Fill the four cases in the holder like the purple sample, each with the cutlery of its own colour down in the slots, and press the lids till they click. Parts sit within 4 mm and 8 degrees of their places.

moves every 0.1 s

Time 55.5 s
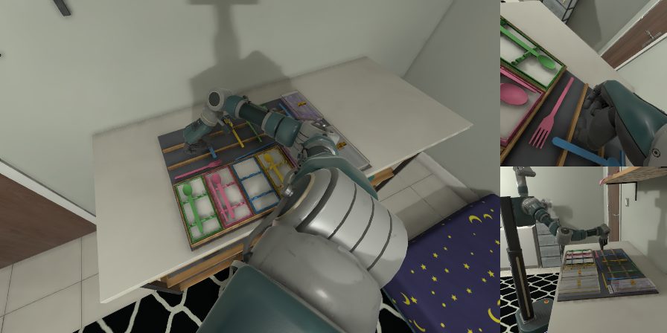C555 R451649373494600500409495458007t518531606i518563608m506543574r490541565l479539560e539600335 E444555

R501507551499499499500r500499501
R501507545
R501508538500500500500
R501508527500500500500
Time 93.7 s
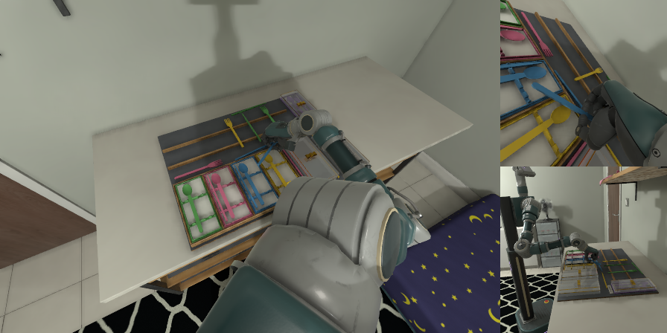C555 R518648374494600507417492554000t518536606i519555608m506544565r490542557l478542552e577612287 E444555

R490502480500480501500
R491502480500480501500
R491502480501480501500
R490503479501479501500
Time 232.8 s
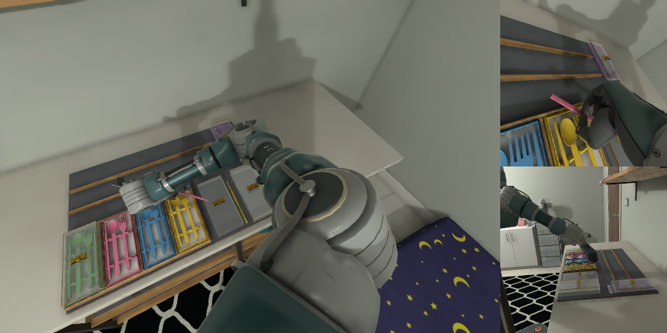C555 R434664336502600505531495595000t518537606i519554608m506544564r490542557l479541552e500598336 E444555

R492500485500480500500
R492500485500480500500
R491500485500479500500
R492500485500479500500e502491506
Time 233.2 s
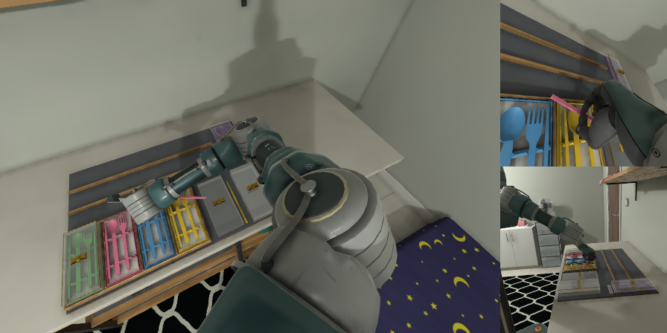C555 R431664330501600505502495600000t518537606i519554608m506544564r490542557l479541552e502597337 E444555

R492501485500480500500
R491500485500480501500
R491501485500480501500
R491500485500480500500
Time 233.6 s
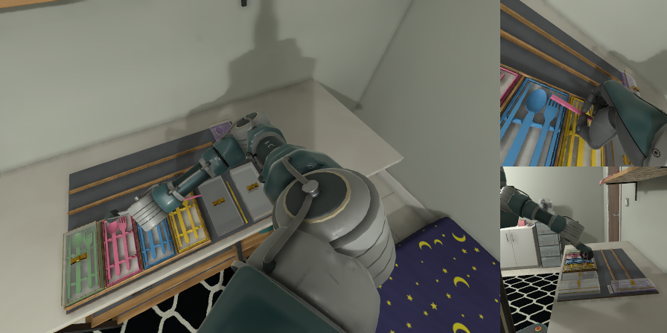C555 R428664325499600505477495597000t518537606i519554608m506544564r490542557l479541552e502595338 E444555

R492501485500480500500
R491500485500480500500e502491505
R492501485499480500500e502490505
R491501485499480500500e502491505
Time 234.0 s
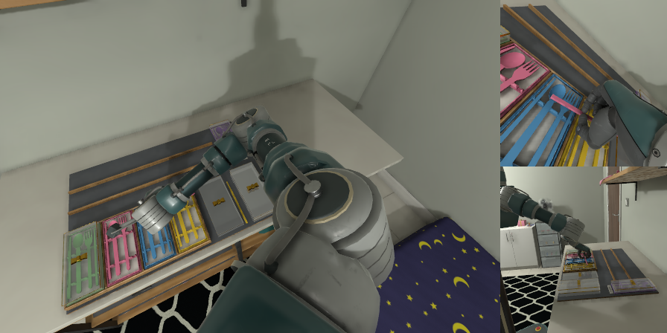C555 R424664319498600504448496585000t518537606i519554608m506544564r490542557l479541552e502593340 E444555

R492501485500480500500e502492505
R491501485500479500500
R491501485500479500500
R491501485500480501500
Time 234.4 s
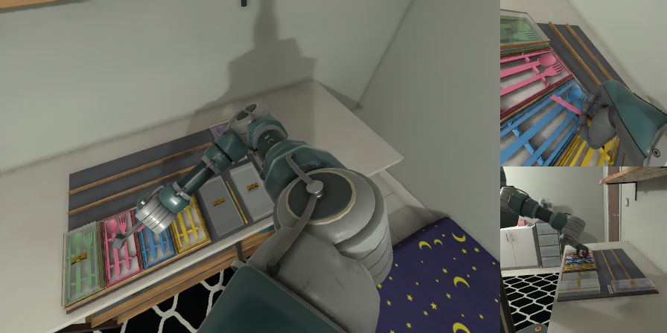C555 R420664314498600503428496569000t518537606i519554608m506544564r490542557l479541552e503590341 E444555

R491501484500480501500
R491501484500480500500
R491501485500480500500e496489504
R491502485499480500500
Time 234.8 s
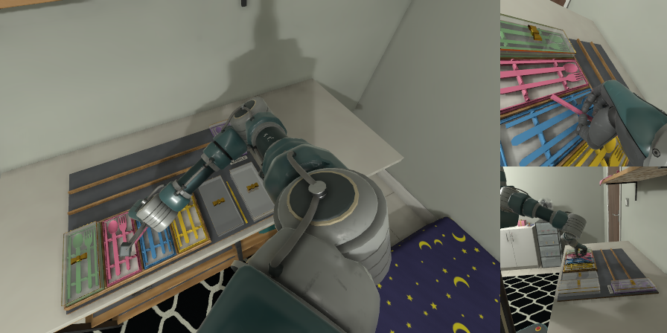C555 R417665308496600503412496546000t518537606i519554608m506544564r490542557l479541552e502588342 E444555

R491502485499480500500
R491502485500480500500
R491501485500480500500
R491502484500479500500
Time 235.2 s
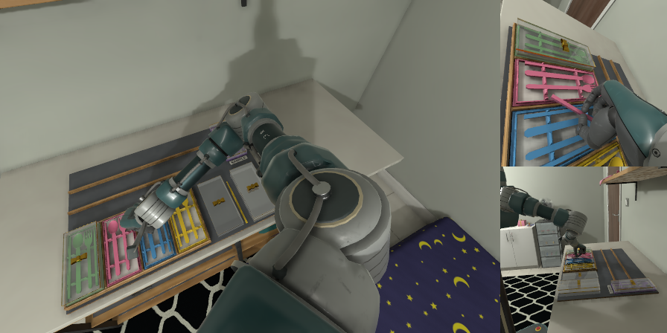C555 R412665301496600501401496516000t518537606i519554608m506544564r490542557l479541552e499585342 E444555

R491502485500480500500
R491503485500480500500e484484501
R490502485500480500500
R490502485500480500500
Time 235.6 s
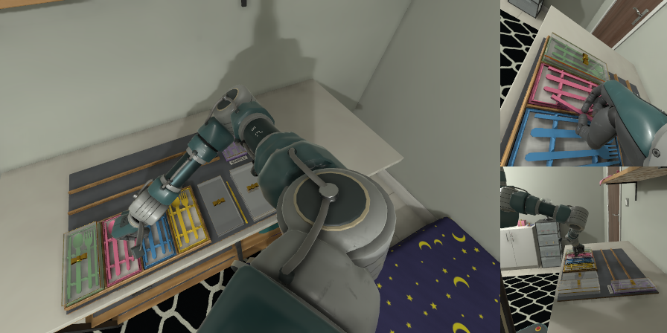C555 R409666296496600500401496491000t518537606i519554608m506544564r490542557l479541552e493580342 E444555

R491504484500480500500
R492505485500481500500
R493506487500483500500
R496504492500490500500
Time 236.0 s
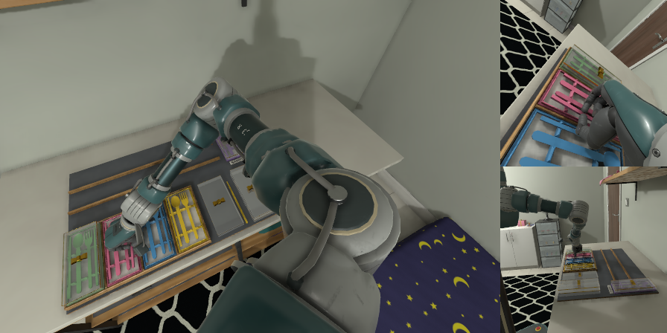C555 R405668290496600499407496463000t518537606i519554608m506544564r490542557l479541552e484574340 E444555

hold
R501501499
hold
hold
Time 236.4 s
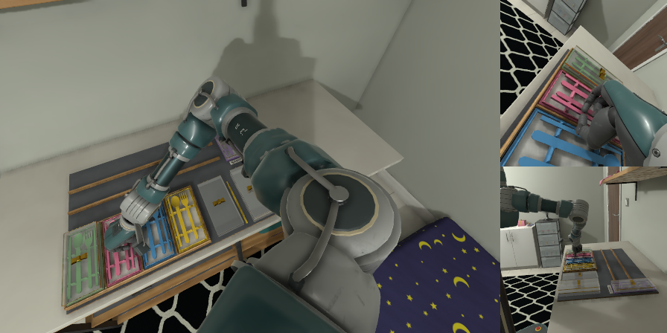C555 R405668290496600499408496462000t518537606i519554608m506544564r490542557l479541552e482573340 E444555

R498502500501498500500
R496504501501497501500
R497504501501497501500
R500505500
